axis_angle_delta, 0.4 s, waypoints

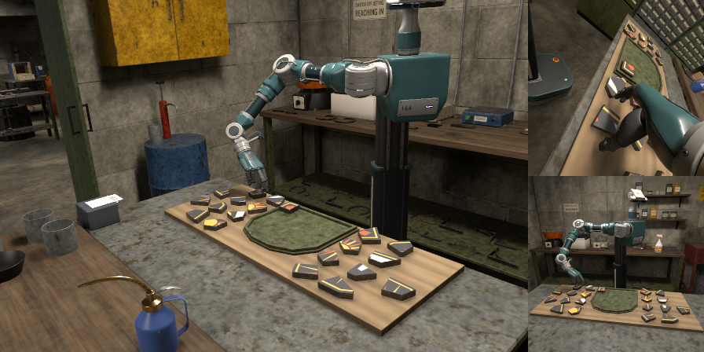R -44 -543 62, 0 0 -100, 85 53 0, 91, tips 15 -6 124, 24 100 126, 6 100 125, -10 40 66, -22 39 59. Base. Camera 1536 -539 636, -95 2 -32, 4 100 -6

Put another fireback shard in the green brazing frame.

position: 0.2 0.0 -2.3; rotation: -0.97 -0.23 0.00 0.7; gripper: 6.1; thumb: -0.1 1.8 0.0; index: 0.0 -1.5 0.0; middle: 0.0 -1.7 0.0; ring: 0.0 0.0 0.0; little: 0.0 0.0 0.0
base: 0.0 0.0 0.0
